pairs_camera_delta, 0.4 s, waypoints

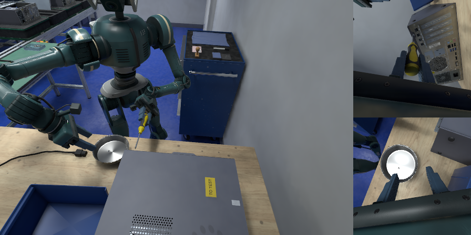R -296 79 627, 41 47 78, 50 60 -63, 57. L -134 12 758, -2 62 -78, 58 64 50, 24. Camera 1576, 4 -74 -68

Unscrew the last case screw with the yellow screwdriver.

R: position x=+0 y=+1 z=+0 rotation rx=+0.0 ry=+0.3 rz=+0.5 | L: position x=+2 y=+0 z=+1 rotation rx=-3.6 ry=+35.9 rz=-39.3 grip=-24
